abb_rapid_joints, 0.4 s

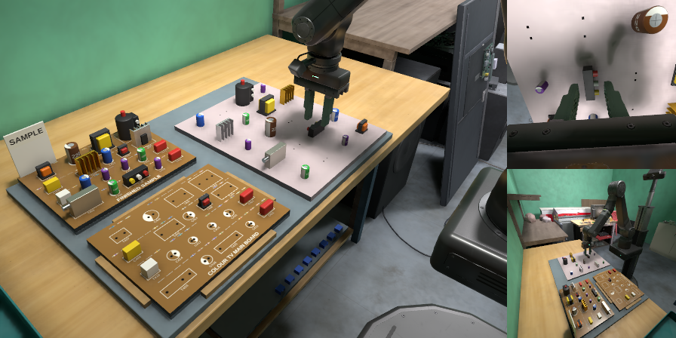R joints -3 41 97 0 42 -86, 513 -41 827, 0 0 -100, 100 -1 0, 35. Torso joints 417. Camera 112 680 1291, 50 -62 -60, -77 -64 1
MoveAbsJ [-3.2,41.4,96.8,-0.3,41.8,-85.9], vmax, fine, tool0;
g_MoveTo 34.6;
Set_torso [416.9];

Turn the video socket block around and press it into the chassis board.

MoveAbsJ [-3.3,43.7,97.2,-0.3,39.2,-85.7], vmax, fine, tool0;
